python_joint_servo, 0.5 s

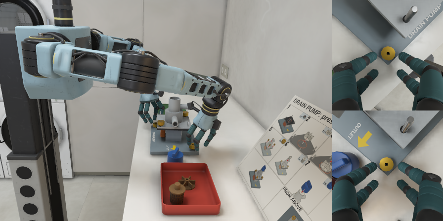R joints 87 25 -104 66 109 -76 -6, 534 -111 54, -18 19 -97, 73 68 0, 36, tips 19 -26 131, 19 26 131, -19 26 131, -19 -26 131. L joints 79 55 -100 134 63 -69 126, 365 114 54, 18 -19 -97, -72 -69 0, 36, tips 19 26 131, 19 -26 131, -19 -26 131, -19 26 131. Torso joints 802. Base. Camera 377 -920 463, 4 94 -34, 100 -3 4
right.servo_j([1.524, 0.431, -1.818, 1.153, 1.909, -1.326, -0.104])
right.gripper.move(0.036)
right.move_thumb(0.019, -0.026, 0.131)
right.move_index(0.019, 0.026, 0.131)
right.move_middle(-0.019, 0.026, 0.131)
right.move_ring(-0.019, -0.026, 0.131)
left.servo_j([1.374, 0.962, -1.740, 2.330, 1.097, -1.200, 2.207])
left.gripper.move(0.036)
left.move_thumb(0.019, 0.026, 0.131)
left.move_index(0.019, -0.026, 0.131)
left.move_middle(-0.019, -0.026, 0.131)
left.move_ring(-0.019, 0.026, 0.131)
torso.move(0.802)
base.move(0.000, 0.000, 0.000)

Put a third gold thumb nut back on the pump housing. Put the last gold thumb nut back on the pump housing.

right.servo_j([1.509, 0.438, -1.821, 1.163, 1.901, -1.307, -0.083])
right.gripper.move(0.035)
left.servo_j([1.356, 0.954, -1.750, 2.315, 1.073, -1.186, 2.207])
left.move_thumb(0.019, 0.026, 0.130)
left.move_index(0.019, -0.027, 0.131)
